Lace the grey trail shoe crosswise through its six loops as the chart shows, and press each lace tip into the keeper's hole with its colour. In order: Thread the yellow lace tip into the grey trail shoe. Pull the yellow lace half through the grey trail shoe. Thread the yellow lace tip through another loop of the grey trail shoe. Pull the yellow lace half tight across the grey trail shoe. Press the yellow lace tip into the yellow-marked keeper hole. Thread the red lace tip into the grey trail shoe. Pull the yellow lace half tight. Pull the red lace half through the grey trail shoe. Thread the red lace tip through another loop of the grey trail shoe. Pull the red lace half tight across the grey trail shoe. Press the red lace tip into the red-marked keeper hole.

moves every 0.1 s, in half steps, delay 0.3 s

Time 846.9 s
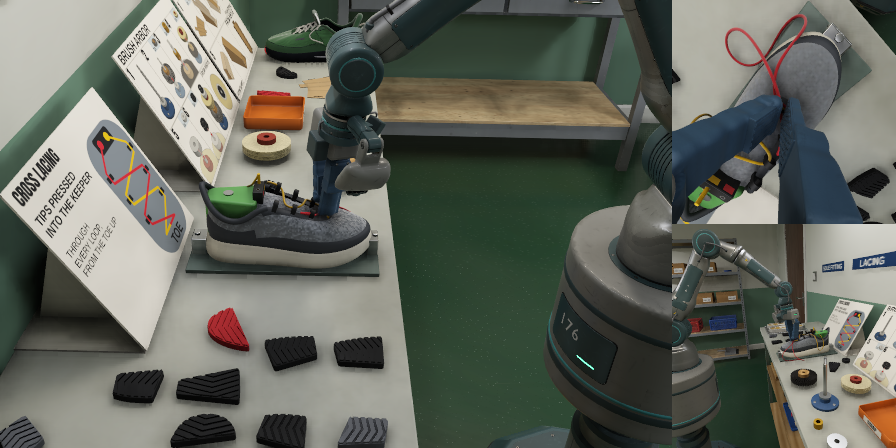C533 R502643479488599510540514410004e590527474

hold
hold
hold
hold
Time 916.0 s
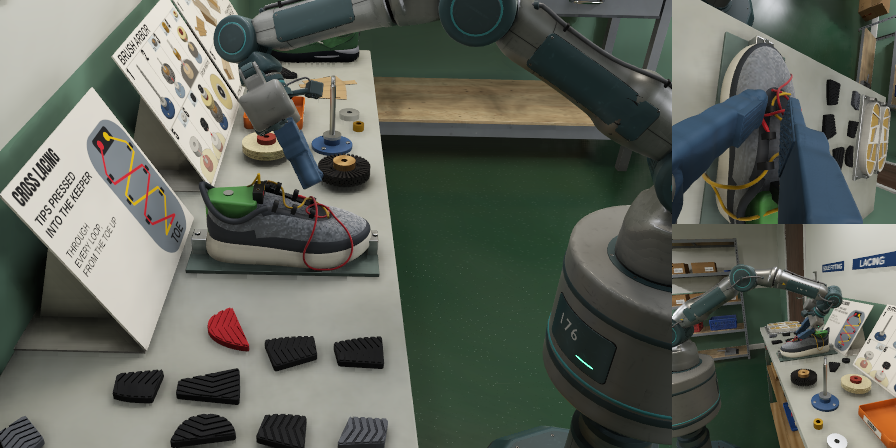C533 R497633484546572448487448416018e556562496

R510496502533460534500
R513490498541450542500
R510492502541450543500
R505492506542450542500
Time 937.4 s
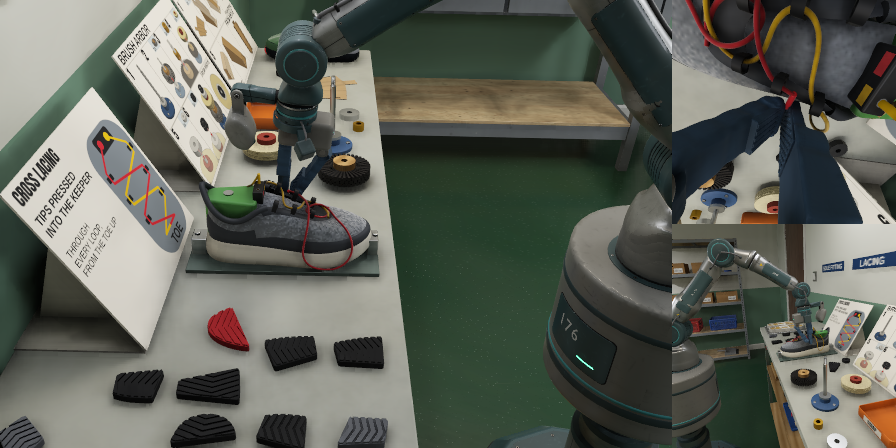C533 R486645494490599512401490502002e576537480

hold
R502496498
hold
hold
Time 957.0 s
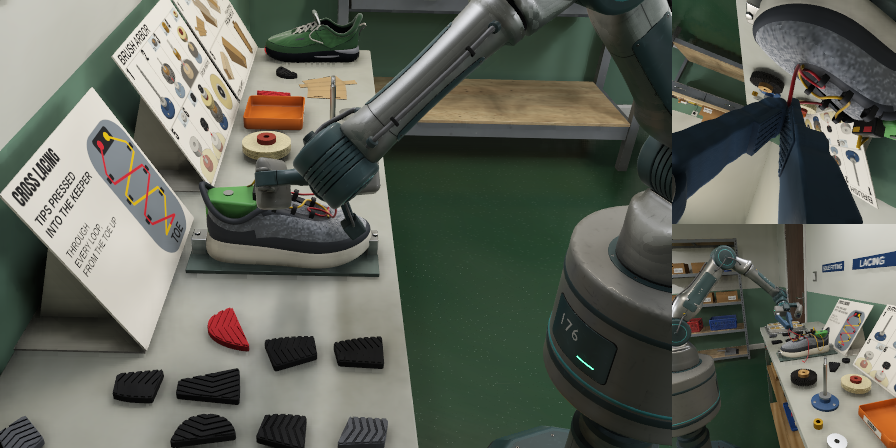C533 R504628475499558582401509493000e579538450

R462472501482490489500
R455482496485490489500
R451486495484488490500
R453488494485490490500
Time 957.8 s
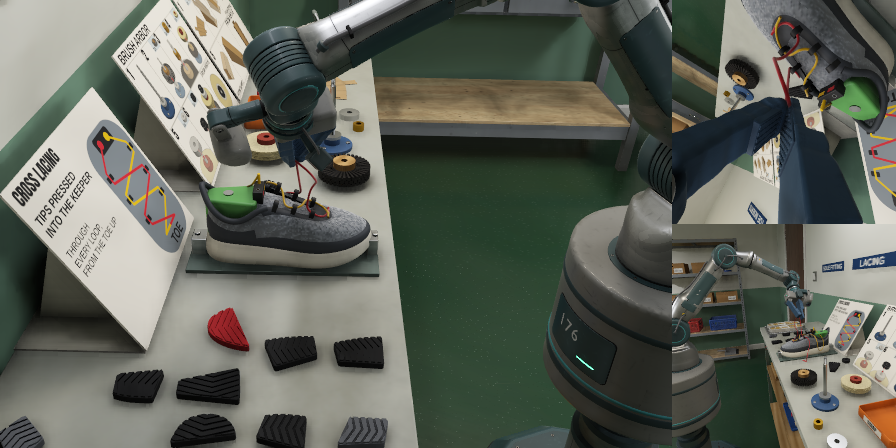C533 R488617475500576565406522475000e576538457

hold
hold
hold
hold
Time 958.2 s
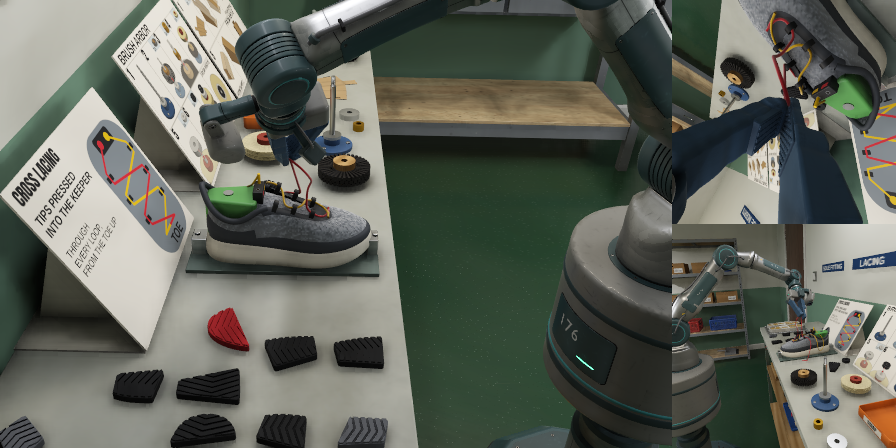C533 R487616475500577564406522473000e575539457

hold
hold
hold
hold
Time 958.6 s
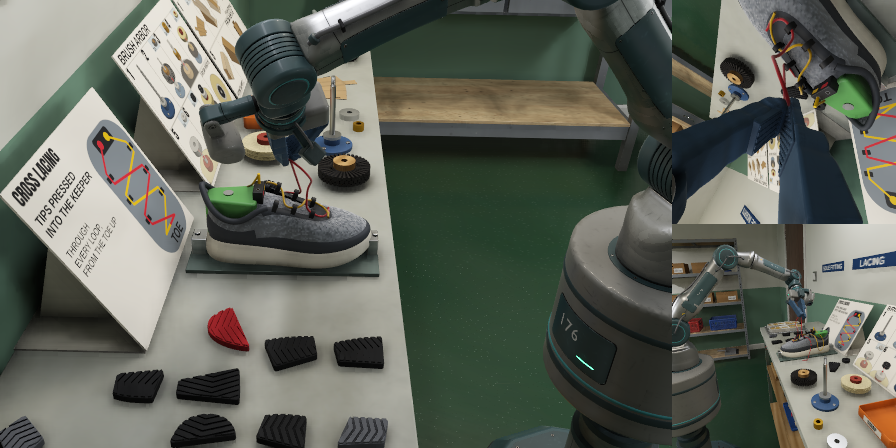C533 R487616475500577564406522473000e575539457

hold
hold
hold
hold
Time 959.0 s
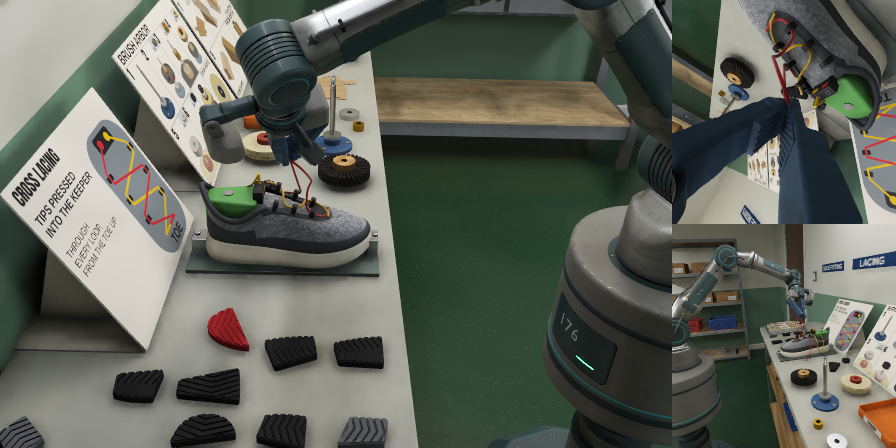C533 R487616475500577564406522473000e575539457

hold
hold
hold
hold
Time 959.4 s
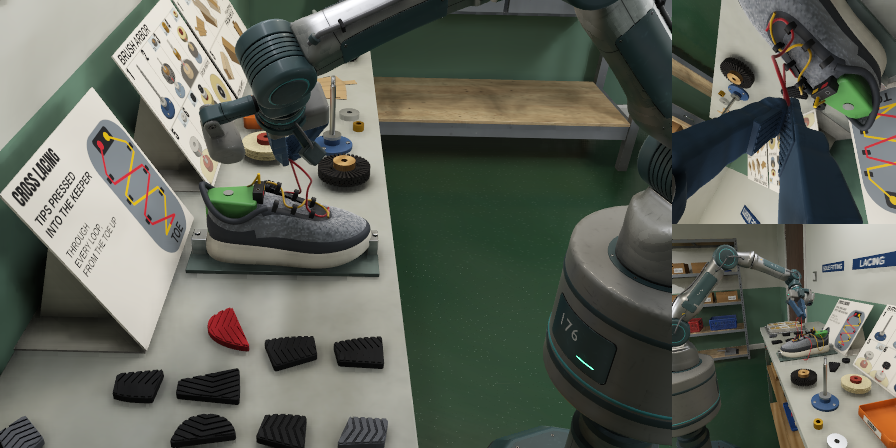C533 R487616475500577564406522473000e575539457

hold
hold
hold
hold
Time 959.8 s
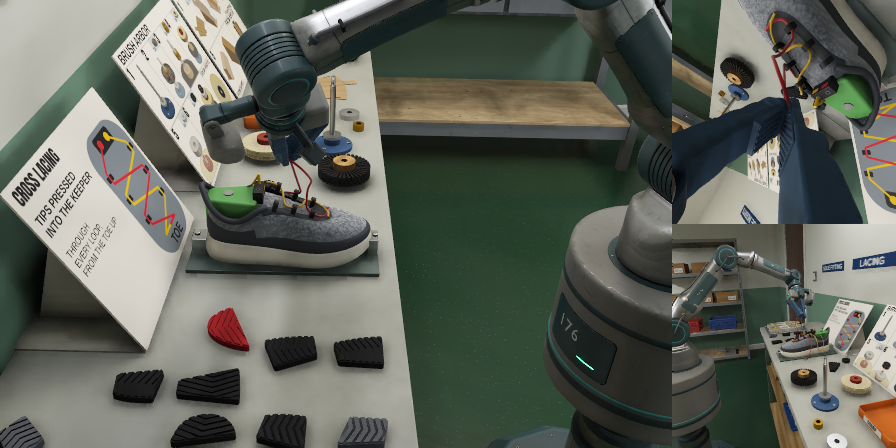C533 R487616475500577564406522473000e575539457

hold
R499510479498494495500
R497522459496486489500
R497526449496482487500
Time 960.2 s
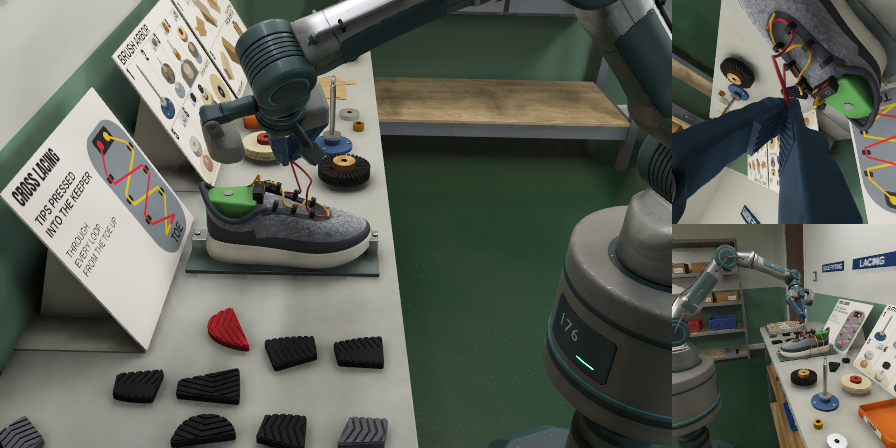C533 R487616475500577564406522473000e575539457

R500526452495482488500
R502530456494484487500
R506534463494484488500
R513542470494484488500
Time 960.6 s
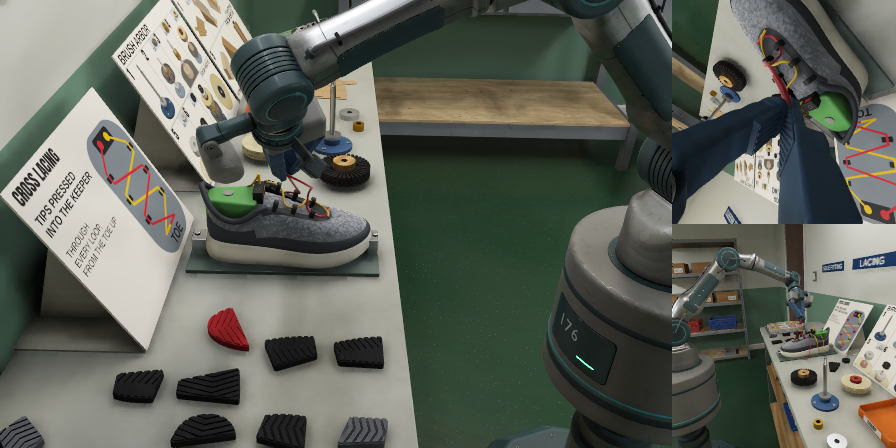C533 R486620468499578562411527465000e573541454

R519544477494486488500
R520544486495488490500
R520540494497492494500
R520538500497496497500
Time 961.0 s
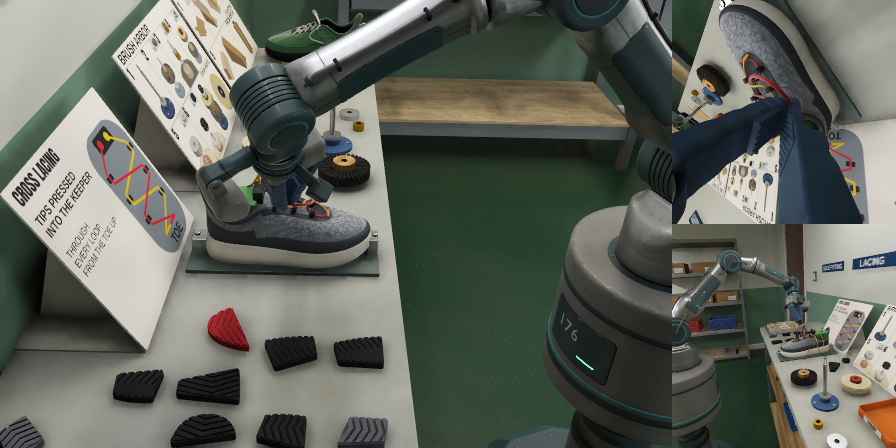C533 R487629460499581559418534453000e572543451

R517538506
R515538510
R515536510
R511520506
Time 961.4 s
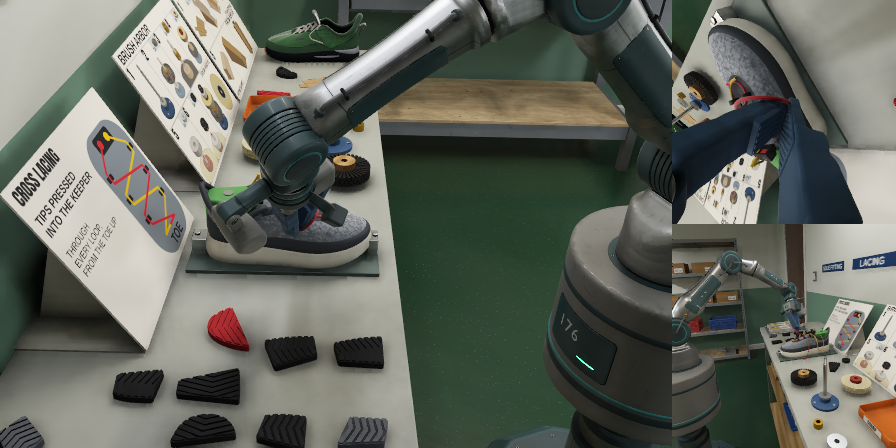C533 R490637458500582558423537448000e572544450

hold
hold
hold
R496516504
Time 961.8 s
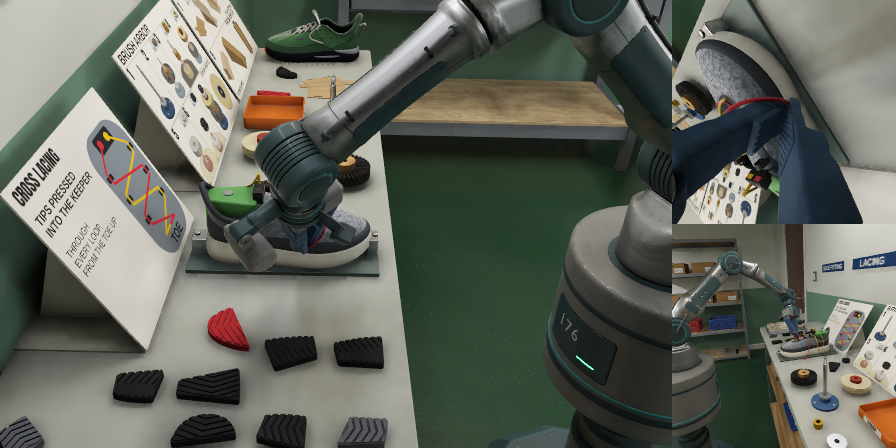C533 R494646460500582557424537447000e571544450

R490532510
R486540511
R487536510
R494522506
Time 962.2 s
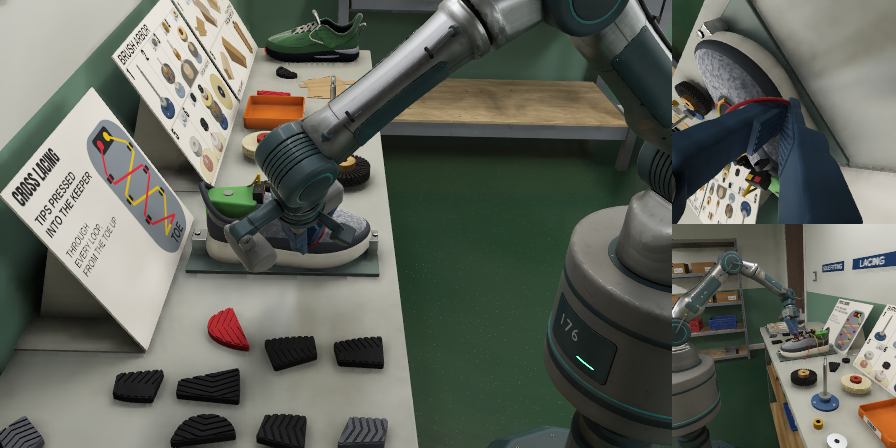C533 R493647460500582557423537447000e571545450

hold
hold
hold
hold
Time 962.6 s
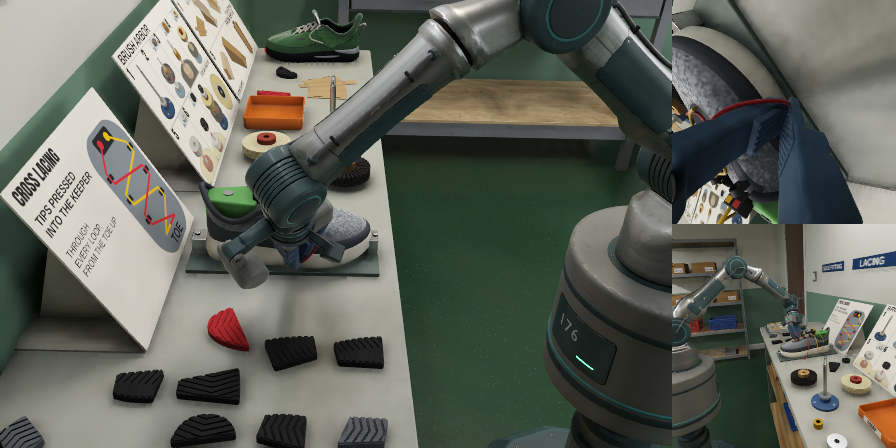C533 R490654462500582557424537447000e566549450

R503498500500500500514
R503498500500500500513
hold
hold
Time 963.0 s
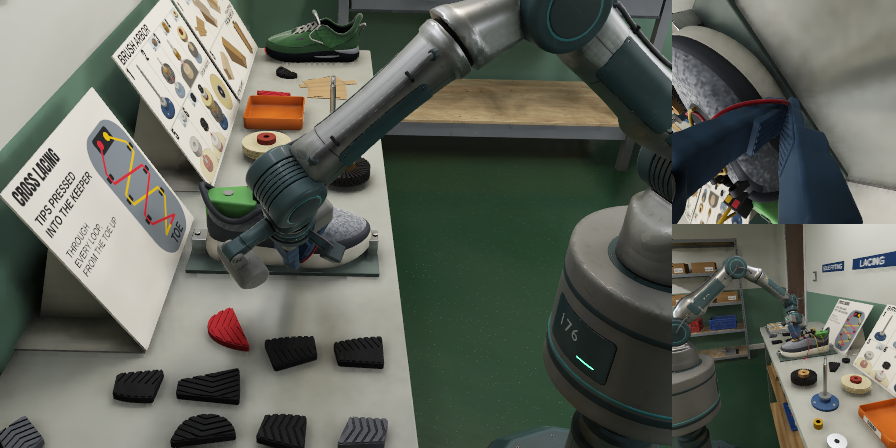C533 R490654462500582557424537447000e566549450

hold
hold
R501486493
R502464476
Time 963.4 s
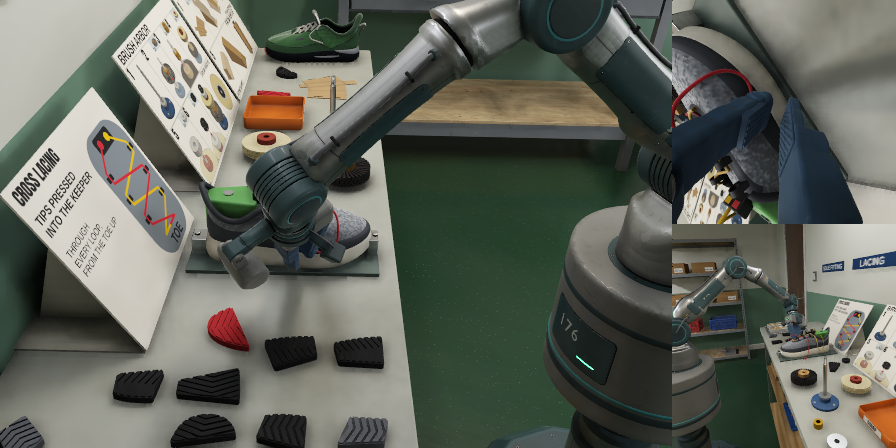C533 R490654462500582557424537447013e566549450

R502444467
R502434470499502501500
R506430489490512504500
R507424510479526510500
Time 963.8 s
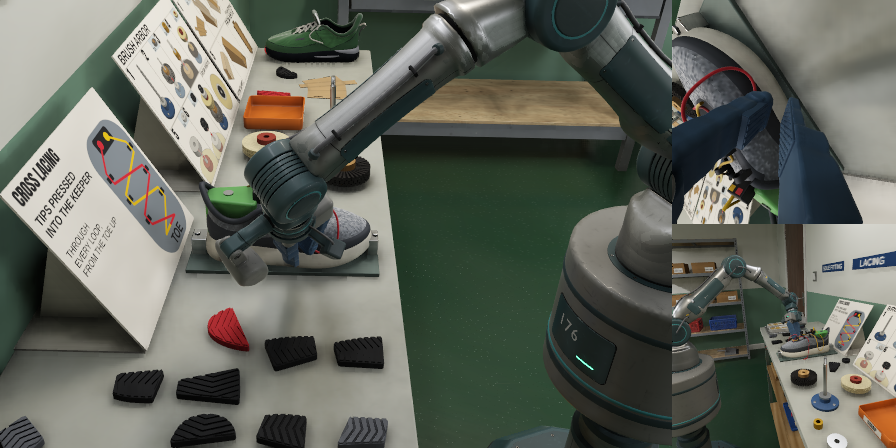C533 R490650458500582557424537447013e567548449

R507420531471534511500
R506420541467538513500
R503436550468536513500
R503458563471534512500
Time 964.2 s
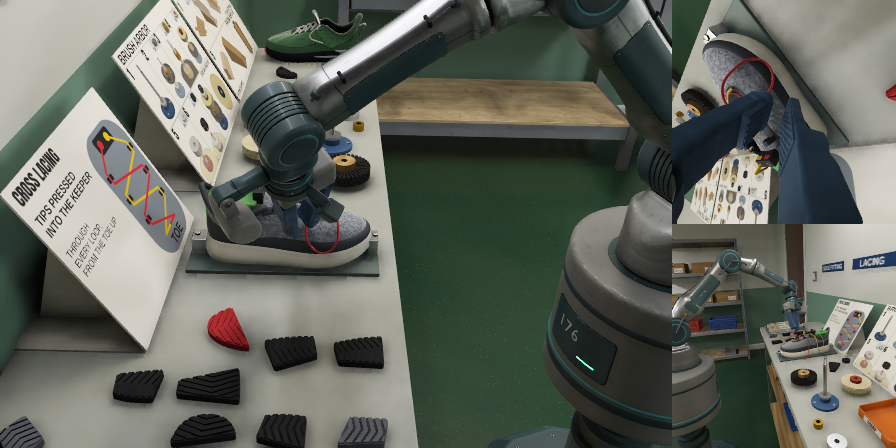C533 R491635457502588548416528454013e573542452

R501480574474532511500
R500494582476530509500
R498500586475528510500
R499502587475528511500
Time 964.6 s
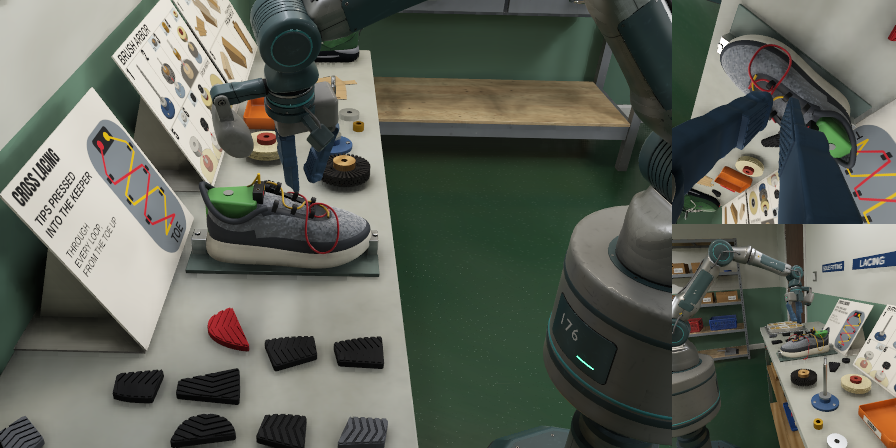C533 R491623469504596526404511474013e579535464

R501500567481522507500
R502500530492510503500
hold
hold
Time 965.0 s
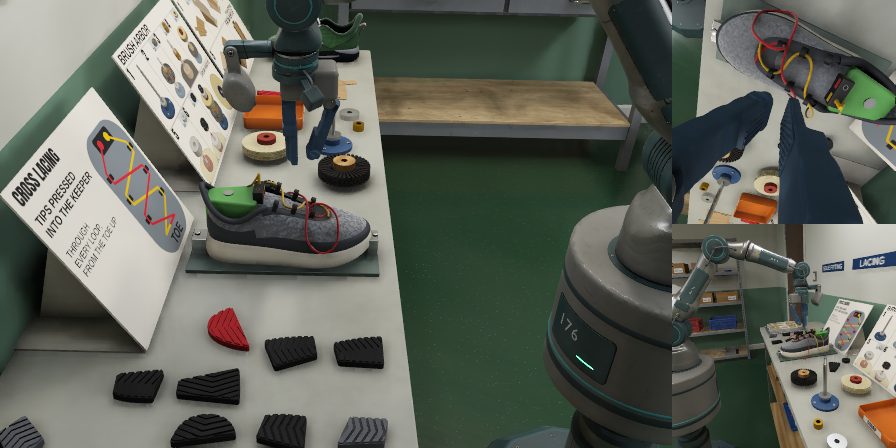C533 R491624487501600507400501494013e581532476

hold
hold
R496520512500506510503
R487544522499510520500
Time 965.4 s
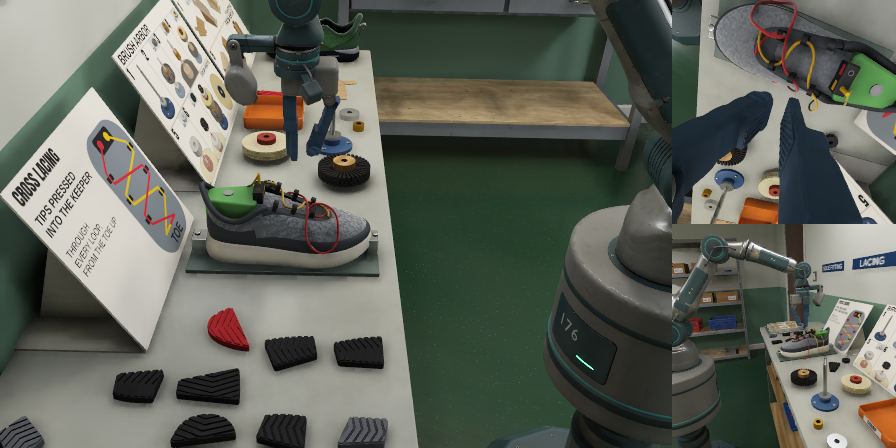C533 R490624489500600505400500496013e581532479

R486554524500510524500
R486550522500510524500
R488548516501508522500
R490546508501508518500
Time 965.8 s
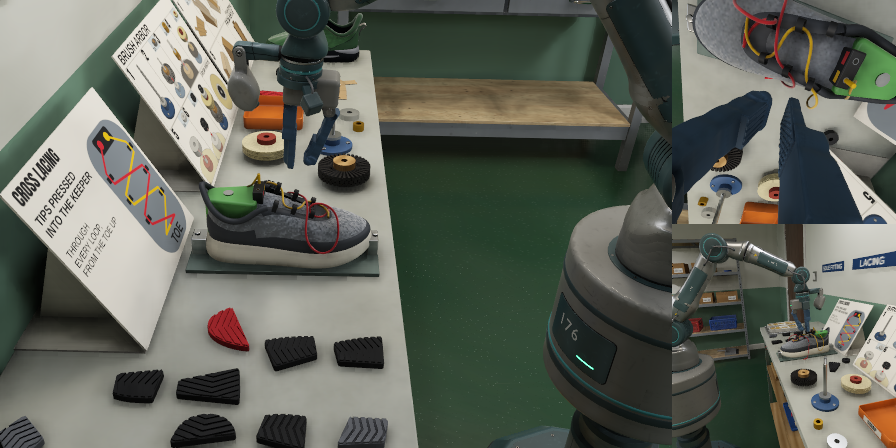C533 R488630492491600505400491501016e582532480

R492544500499506516500
R496538496499504514500
R500522496
R502504498500502502500
